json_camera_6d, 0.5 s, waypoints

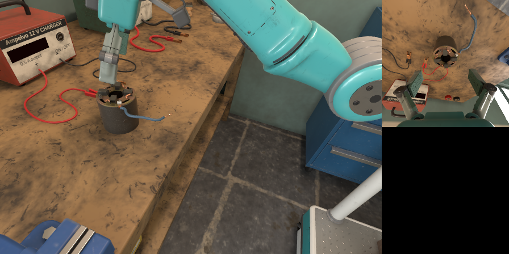R -140 -112 395, -33 69 64, 5 69 -72, 96. Camera 1221, 8 -72 -69
{"arm": {"position": [-0.140, -0.112, 0.395], "rotation": [0.942, 0.205, 0.266, 0.052, 0.693, -0.719], "gripper": 0.096}}

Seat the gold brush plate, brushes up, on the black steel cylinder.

{"arm": {"position": [-0.134, -0.133, 0.375], "rotation": [0.943, 0.203, 0.265, 0.053, 0.693, -0.719], "gripper": 0.096}}
